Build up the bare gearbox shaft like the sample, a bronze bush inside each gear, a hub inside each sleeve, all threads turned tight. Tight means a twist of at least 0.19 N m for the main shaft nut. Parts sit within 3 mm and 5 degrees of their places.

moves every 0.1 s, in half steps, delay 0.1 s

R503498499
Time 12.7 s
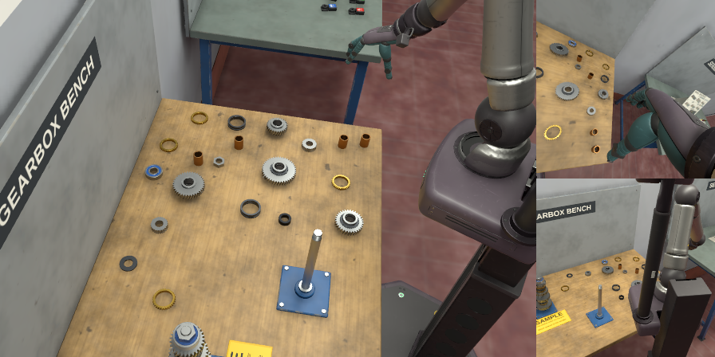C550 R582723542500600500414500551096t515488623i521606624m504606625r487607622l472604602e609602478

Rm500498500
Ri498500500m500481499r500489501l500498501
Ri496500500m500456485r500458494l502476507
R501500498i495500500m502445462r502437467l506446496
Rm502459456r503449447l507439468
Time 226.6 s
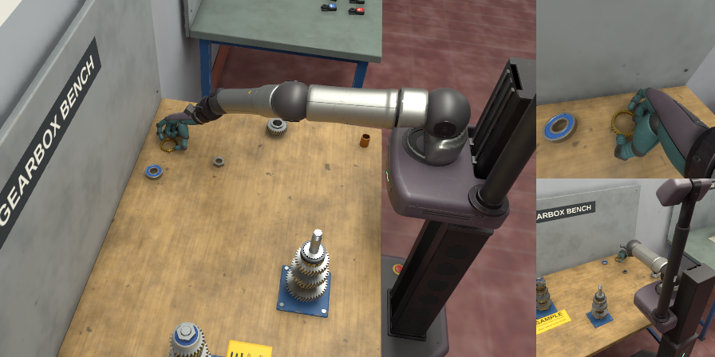C550 R441808542468585458421500561033t515514610i515580611m506544575r490540566l479539560e529715494

R500506496t500501499i499500500e500516496
Rt500503500i500497501m500500499r500500499l500500499e500514496
R499504497t500505500i501494500m500500497r500500497l501500497
hold
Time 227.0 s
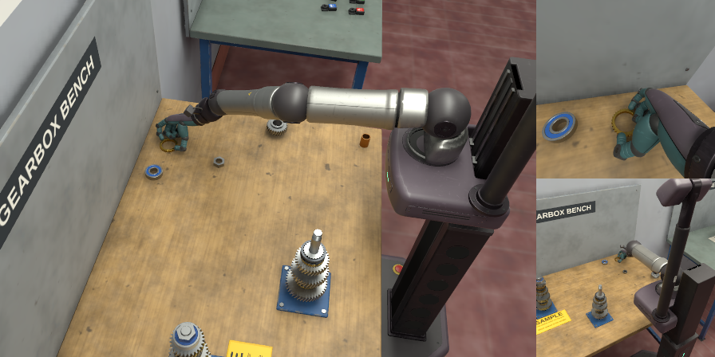C550 R441809541467585458421500561032t516515608i516580608m506544574r490540566l479539560e529716494

Rm500500497r500500497l501501497
Rm500500497r500500497l501501497
hold
Rt499506499i500495499m500500497r500500497l500500498
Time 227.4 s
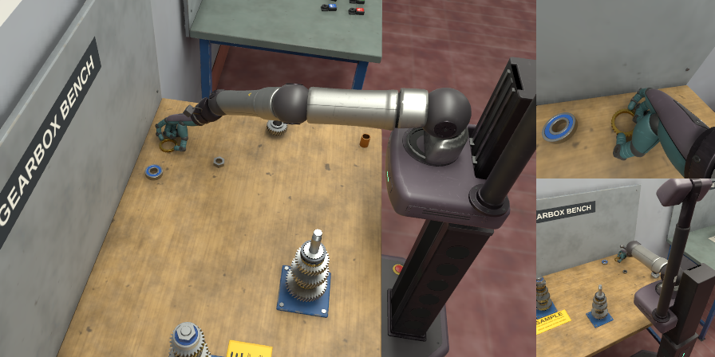C550 R441809541467585458421500561032t516514608i516579609m506544570r490540562l479540555e529716494

hold
R502502497m500500497r500501497l500500498
R502490497
R504474493500498500500m500500497r500501498l500501498
R515454479500494500500
R530438462500488500500
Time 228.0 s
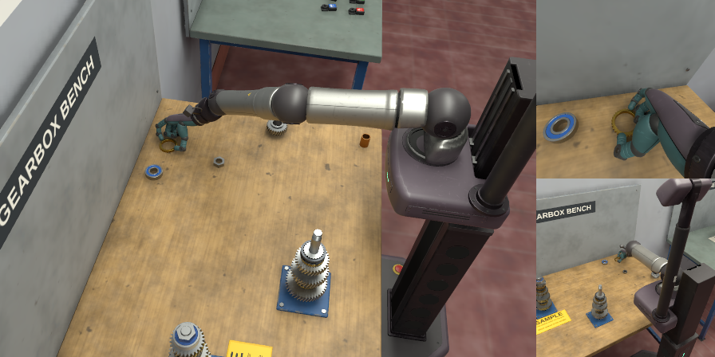C550 R441808541468585458421500561032t515515608i516579609m506544566r490541558l479540552e529715493

R551432437500484500500m500501498r500501499l500501499
R566430416500480500500
R576428403500478500500e501412412
R582428397500478500500r500501499e508414407
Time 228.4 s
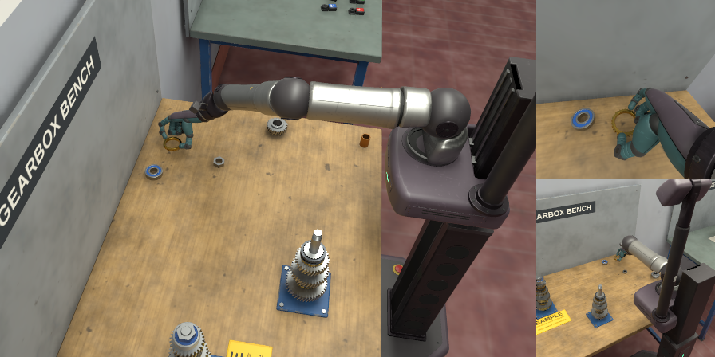C550 R447798533471585456417500555032t515515608i516579609m506545563r490542557l478541551e527703484

R584430394500478500500
R585432392498478499500
R585434392498478499500
R584434394498478499500e534422423
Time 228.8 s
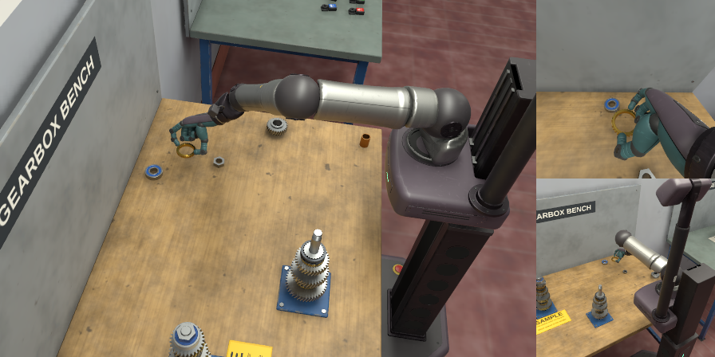C550 R460787516476585453411499545032t515515608i516579609m506545563r490542556l478542551e529689469

R584434394498478499500e540426421
R584432394500476500500
R584432394498476499500
R586432395498474499500
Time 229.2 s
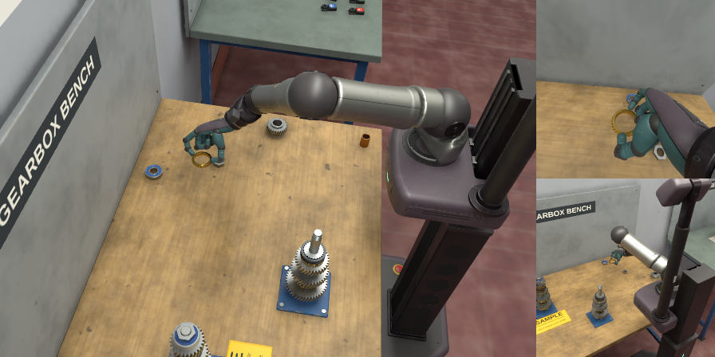C550 R473777498481585451406500535032t515515608i516579609m506545563r490542556l478542551e535676456

R585430397498474499500e563422440
R585428397498472499500e569424446
R583426398500470500500e576424447
R582424400500466500500e583420458
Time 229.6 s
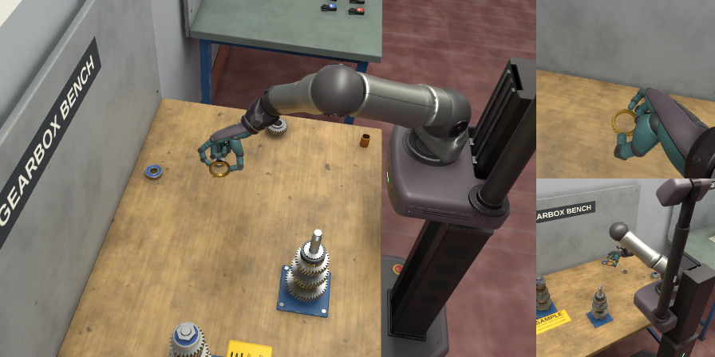C550 R487766481488585449402500522032t515515608i516579609m506545563r490542556l478542551e545663446

R583422403500464500500e588420466
R583420403498460499500e591420475
R585422404498456499500e596422483
R587426405498454499500e599426489
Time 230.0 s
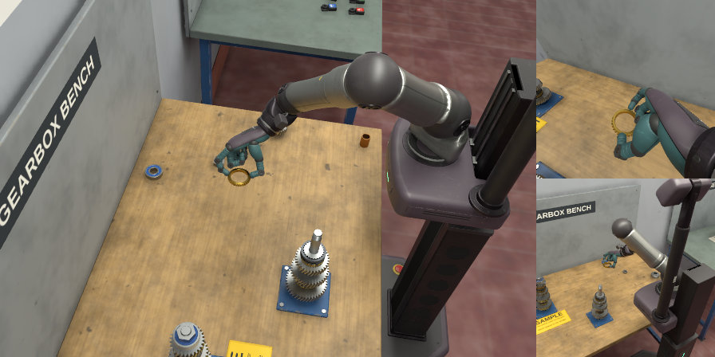C550 R500753465498585447400499503032t515515608i516579609m506545563r490542556l478542551e559650439

R589432404498454499500e601430495
R593440402500454500500e603436498
R598450398500456500500e606442502
R601460397500456500500e604448508
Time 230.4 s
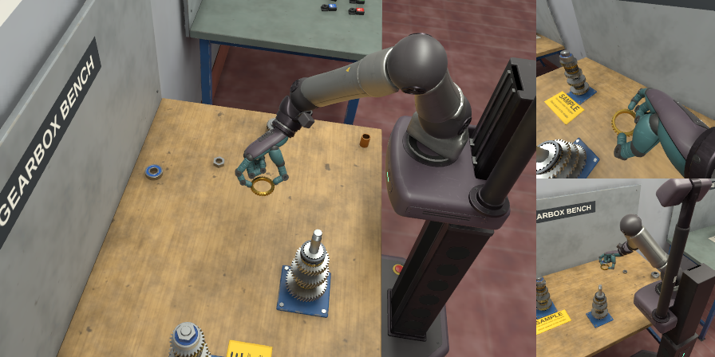C550 R514742449511585448402500478032t515515608i516579609m506545563r490542556l478542551e575639438

R602470395498458499500e600454512
R603480396498460499500e591460515
R598490402498464499500e576470513
R586500414500466500500e559482507
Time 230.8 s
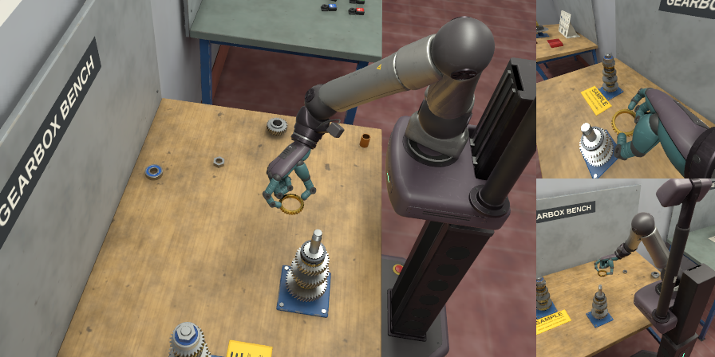C550 R531737432523585452410500456032t515515608i516579609m506545563r490542556l478542551e592631439

R564510436500472500500e531496495
R542518457500478500500
R521514480
hold
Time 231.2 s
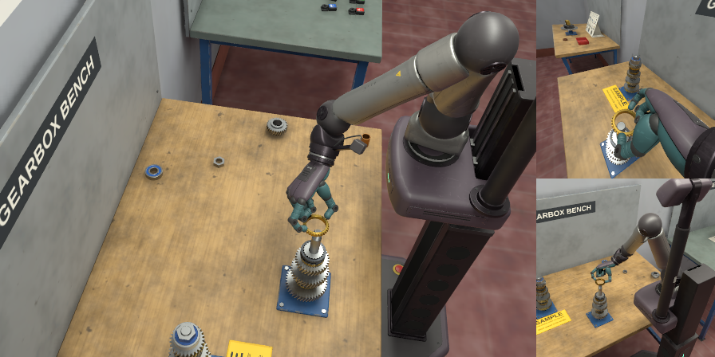C550 R542738420531585457419500442032t515515608i516579609m506545563r490542556l478542551e599629439

R504502500
hold
hold
hold
R500500504502500501500
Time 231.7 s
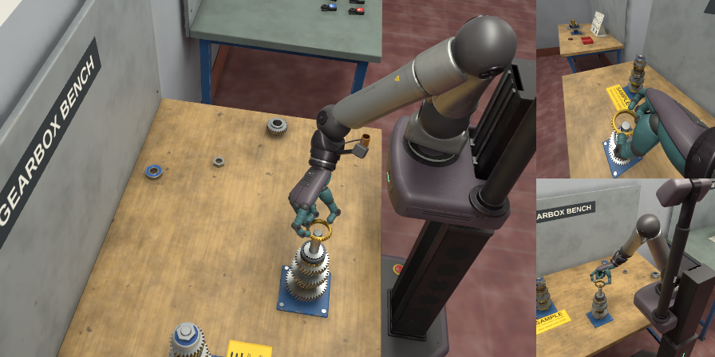C550 R544740418532585458420500440032t515515608i516579609m506545563r490542556l478542551e598630438

R499504506505500503500
R499510506
R501518505505500503500
R502526504
R502534504
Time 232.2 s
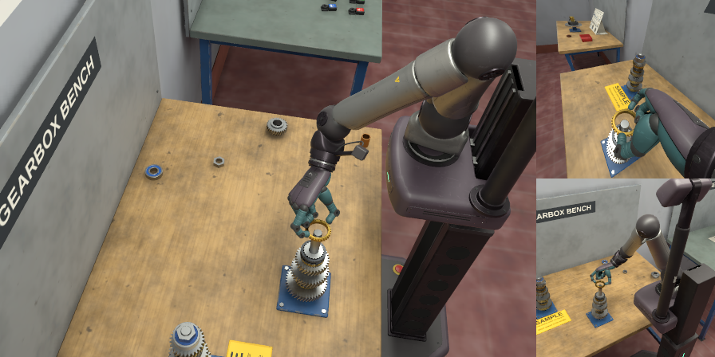C550 R543741419531586460420500440032t515515608i516579609m506545563r490542556l478542551e598630437

R501542503
R501552503
R502562501e447554448
R502568501e444562446
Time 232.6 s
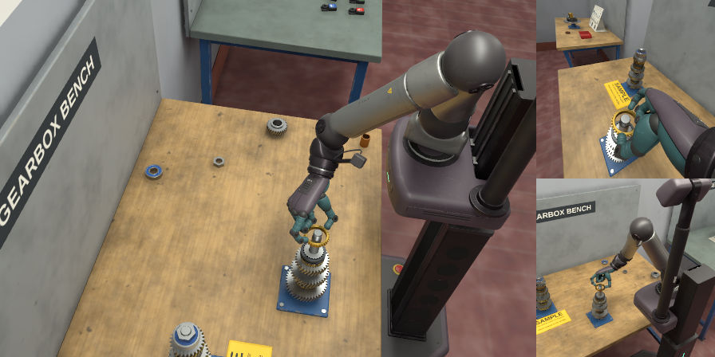C550 R543748419530587461420501440032t515515608i516579609m506545563r490542556l478542551e593634432

R502562501e451558453
R502548504
R502528504
hold
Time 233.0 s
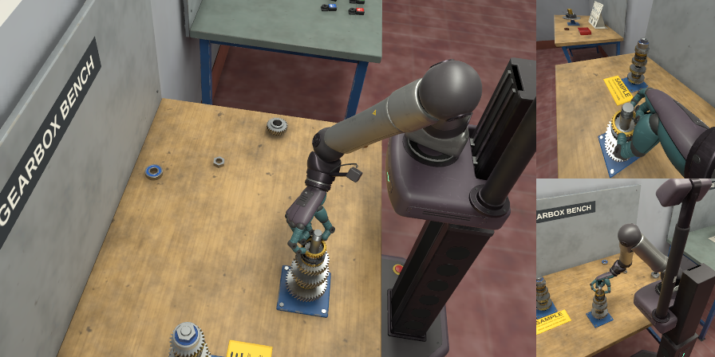C550 R543758419531587461420501439032t515515608i516579609m506545563r490542556l478542551e585643424

hold
hold
Rt501505499r499501500
Rt502504502i500498505
Rt502496511i498511513m500499503r500500501
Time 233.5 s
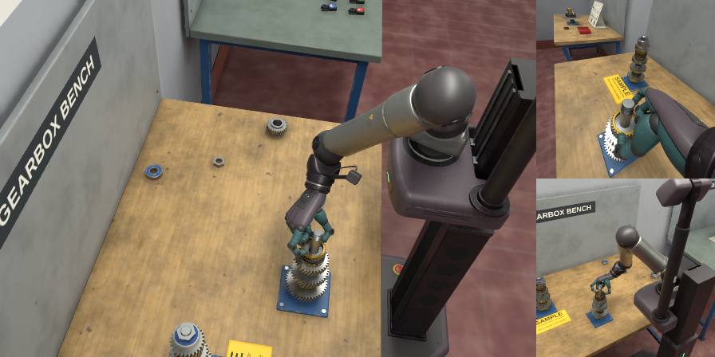C550 R543759419530587460420500440032t515515608i516579609m506545563r490543556l478542551e584645423

Rt500485516i498523514m500499506r500498503l501499502
Rt497476512i499523508r500499505l501498505
Rt499479504i502511503m500500506r500498507l500499505
Rt500487499i502501501m500500506r500499506l500499503
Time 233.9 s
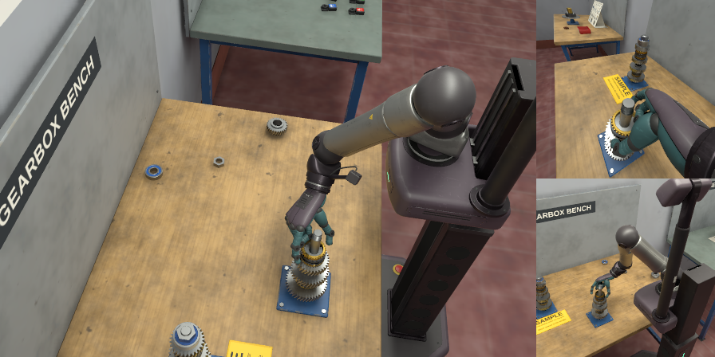C550 R543760419530587461420500440057t516501624i513602624m506544568r490541559l479540553e584645423

Rt500495499i501501500r500501503l500500502
Rt499498499r500500502
Rr500500502l500500502
Rt500499500r500499501
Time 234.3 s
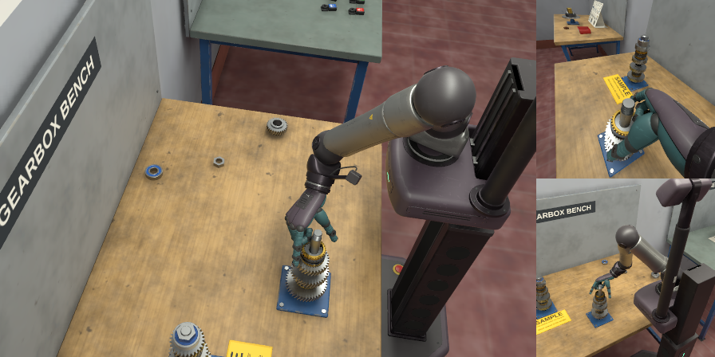C550 R543760419530587461420500440071t515489623i515605624m506544574r490541564l478540557e584645423

Rr500500501
Rl501500501
hold
hold
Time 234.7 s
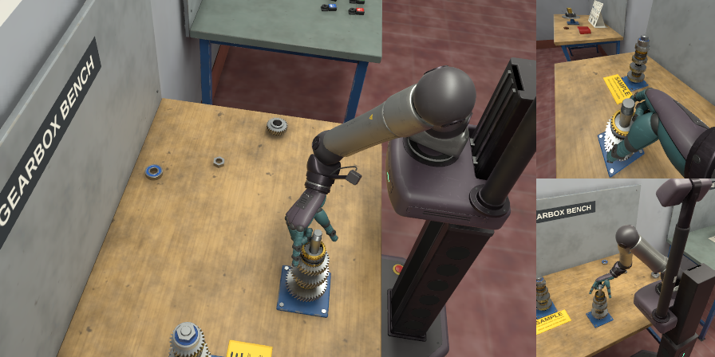C550 R543759419530587460420500440072t515488623i515605624m506544574r490541566l479540559e584645423

R494478510t500507502i500488502
R489458519t500512502i500482502l500499501
R481440528t500511501
R480436537t500511500i500496500e520458540
R487450553498498499500t500509500i500497500e502472536
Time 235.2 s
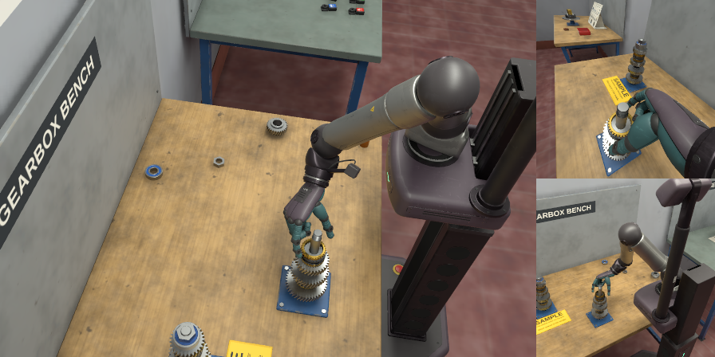C550 R542755421530587460420500440053t515498625i515589626m506544574r490541566l479539560e585641427

R498470573499496497500t499500500e478488529
R513496600499496497500t500503501i500491500m500500498r500500498l501501498e444508527
R523512623498494499500t500502500i500498500m500500501r500499500l501500500e415524529
R531526637498494499500t500502499m500500501e392538536
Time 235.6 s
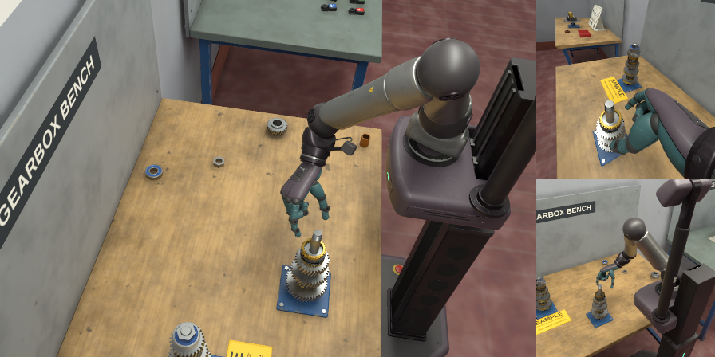C550 R540748432531586460421501439046t515503625i515585626m506544573r490541566l479539559e583638433

R535532641498494499500r500500501l500500501e377550546
R536536640498494499500t500502500e371560561
R538540639498492499500i500497500r500500499e370568574
R538542639498490496500t500507500i500492499m500500497r500500497l500500498e373576590
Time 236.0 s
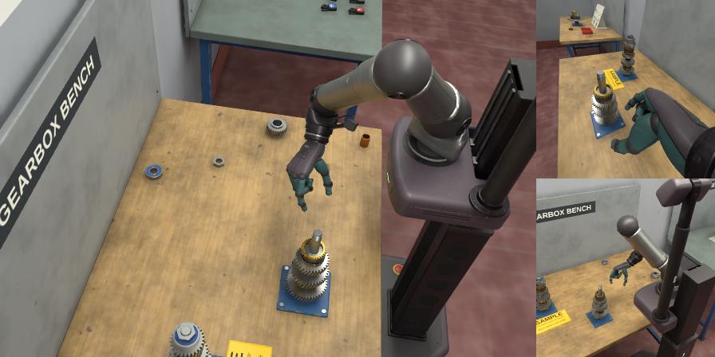C550 R545753454533586461423500436043t515506624i515585626m506544574r490540566l479539560e565645439

R541544638498490496500t500501500i500499500m499500500r500500499l501500500e382582602
R546546634496486495500i500504500m500500501r500500501l500500501
R554548632496484495500l500500501
R558546630495484497500
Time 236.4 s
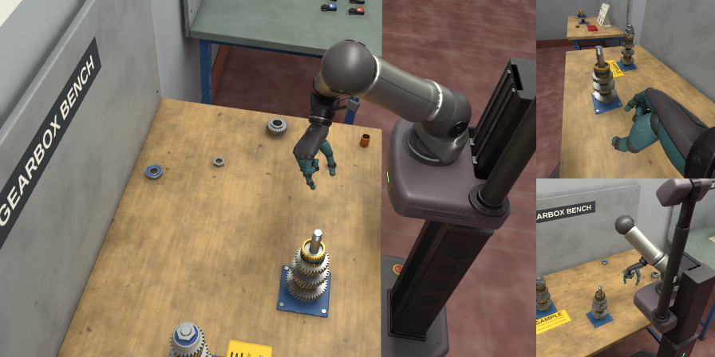C550 R552760476536585461427500432039t515509625i515582626m506544574r490540565l479539559e545657455

R561544629497488498500e437582626
R560540631498490499500
R561538632
R559538632499494497500e491548648
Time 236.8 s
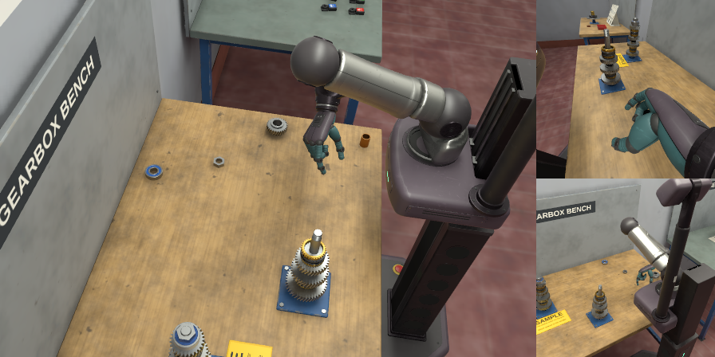C550 R561767496540583462432500427041t515508625i515585626m506544575r490540566l479539560e534670476

R559540632499494497500e505544649
R556540633e513548643
R559540632500494500500
R558540630500494500500
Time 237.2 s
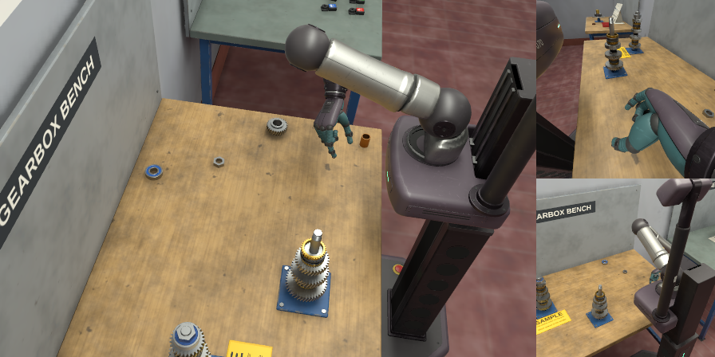C550 R570774518542583463434500425041t515508625i515585626m506544575r490540566l479539560e533679500

R559542628
R559546628501496498500
R560548626501496498500
R557548615501496498500
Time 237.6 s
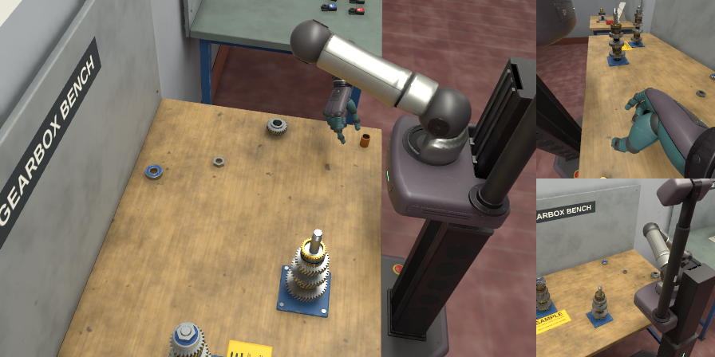C550 R579781539543582463436499423041t515508625i515585626m506544575r490540566l479539560e538689520

R556546598500496500500
R544540570500496500500
R533532543500496500500
R519520518
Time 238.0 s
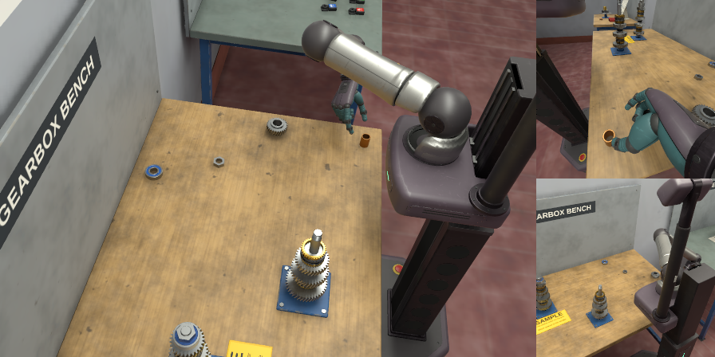C550 R588788556545582464438499422041t515508625i515585626m506544575r490540566l479539560e547699535

hold
hold
R503500499
hold
hold
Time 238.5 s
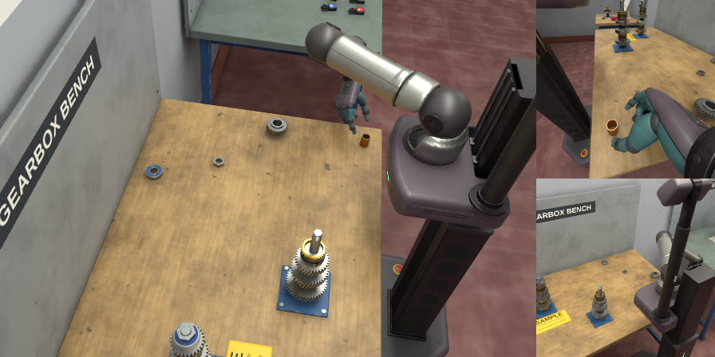C550 R591791559545582464439500421041t515508625i515585626m506544575r490540566l479539560e549702537

hold
hold
hold
hold
R500500496
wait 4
R508508495t500504500i500495500
R512518491
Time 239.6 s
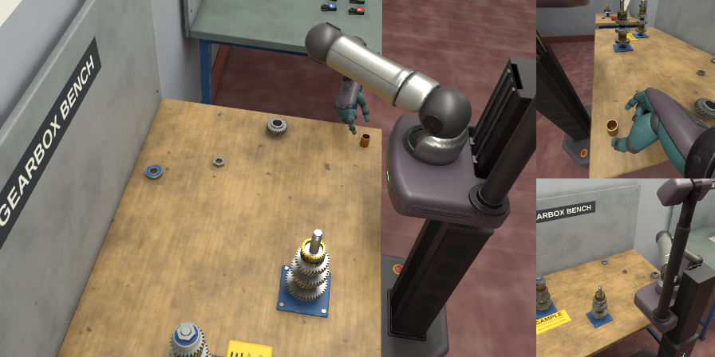C550 R590791559545582465439500421041t515508625i515585626m506544575r490540566l479539560e548702537

R519530483t500504500
R523538481t500503500i500495500
R523538481t500503500i500495500
R522536483t500503500i500495500
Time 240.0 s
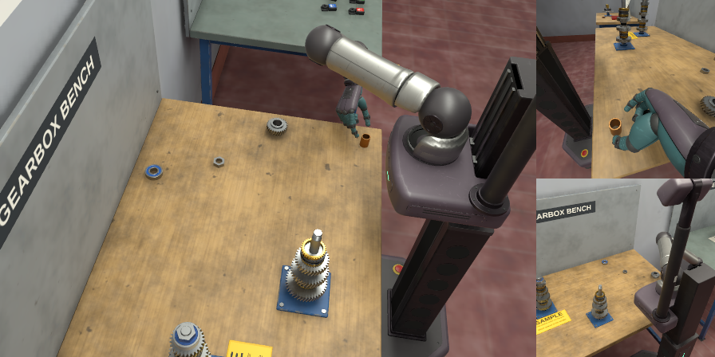C550 R593795557545582464439500421034t515513625i515580626m506544575r490540566l479539560e549705537

R517528487t500504500i500495500
R513520489t500504500i500495500
Rt500504500i500495500
R505504496t500505500i500495500
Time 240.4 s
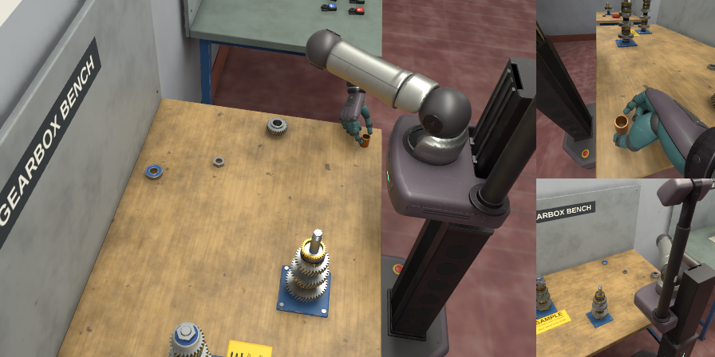C550 R596800555545582464439500421027t515517625i515573626m506544575r490540566l479539560e550708538

Rt500505500i500495500
Rt500505500i500494500
Rt500506500i500494500
Rt500506500i500494500
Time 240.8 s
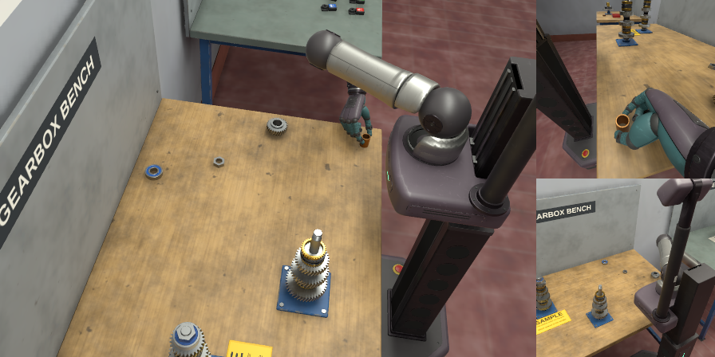C550 R596801554545582465439500421018t515522625i515567626m506544575r490540566l479539560e550708538

Rt500502499i500498499
Rt501508498i501492497m500500499r500500499l500500499
Rt501514496i502486495m500500497r500500497l501500497
Rt501518495i502482494
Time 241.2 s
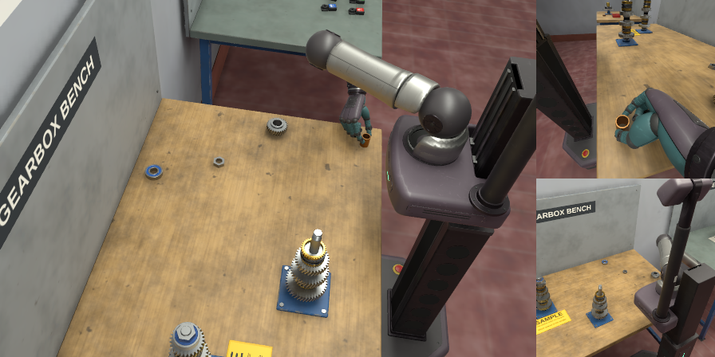C550 R596801554545582465439500421015t515524625i515565625m506544575r490540566l478539559e550708538

Rt501518495m500500497r500500497l501501497
Ri503483495m500500497r500500497l501500497
R501490498m500500497r500500497l500500498
R501476498m500500497r500500497l500500498
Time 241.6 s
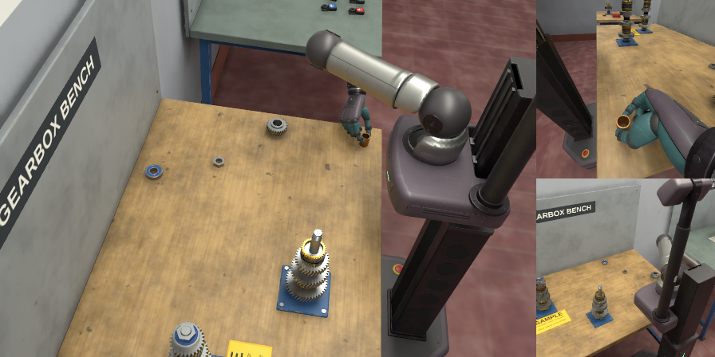C550 R596801554545582465439500421013t515526624i515564625m507544571r490540562l479540556e550708538

R498458487
R490446466500502500500m500500497r500501497l500501498
R477436440500504500500
R468432413m500500497l500501498e451436429
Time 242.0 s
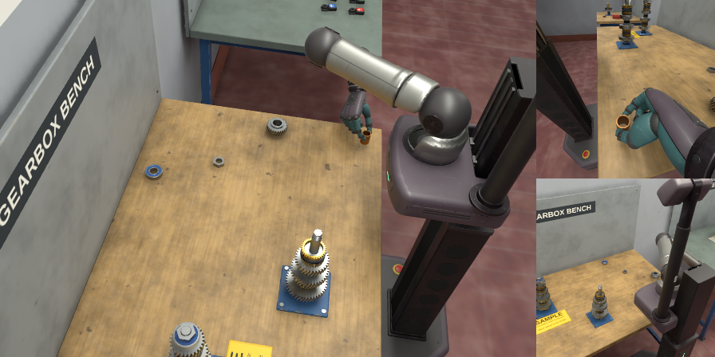C550 R595796553545582464439500421013t515526624i516564625m507544567r490540559l479540553e548705536

R461430393500506500500m500500497r500501499e447432413
R456432381e448428399
R454432377500506500500e453424391
R453434375500506500500t502516496m500501499r499501499l500501499
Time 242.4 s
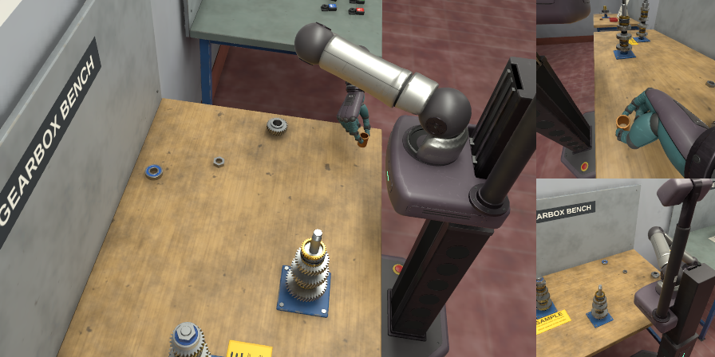C550 R589785538544582464436500423013t515526624i516564625m507544564r490541557l478541552e540694524

R453434375
R455434376498506499500
R455434376498506499500
R456432378498506499500
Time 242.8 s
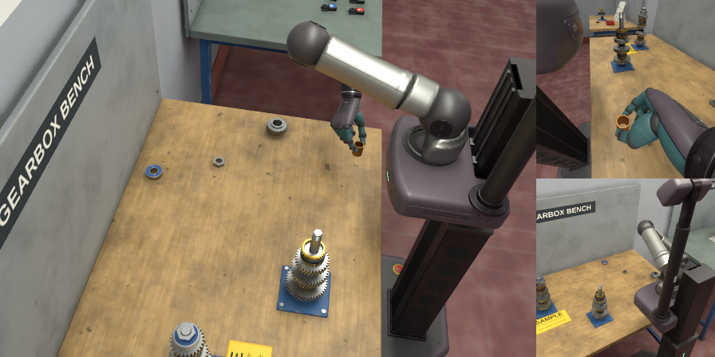C550 R581775518543582463434500424014t515526624i516564625m507545563r490542556l478542551e534681505

R456430378497506501500e516414368
R457428379497506501500
R459426381497506501500
R458424382500508500500
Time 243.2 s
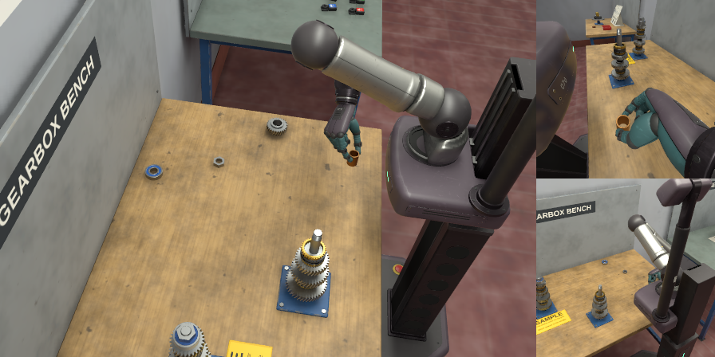C550 R574764498542582461432500427014t515526624i516564625m507545563r490542556l478542551e536666484

R460422383500508500500t503517495r500501499
R460422383499508502500e608402369
R461422382497508501500e625408379
R460424383497508501500e641414391
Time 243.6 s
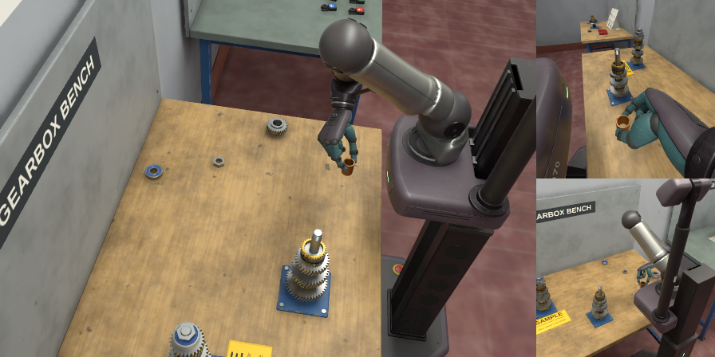C550 R566752479541582460429501429014t515526624i516564625m507545563r490543556l478542551e549650461

R459428381498508499500e655418408
R457434379498508499500e662428426
R455440376499508502500e658440445
R453448375499508502500e647456459
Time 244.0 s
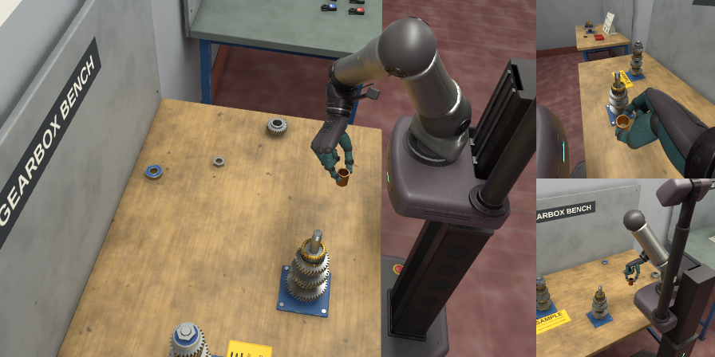C550 R559740460539582458426501432013t516526624i516564625m507545563r490543556l478542551e573636444

R453454372499508502500e629468470
R451462371497510501500e609482474
R449472374497510501500
R453482384499510502500
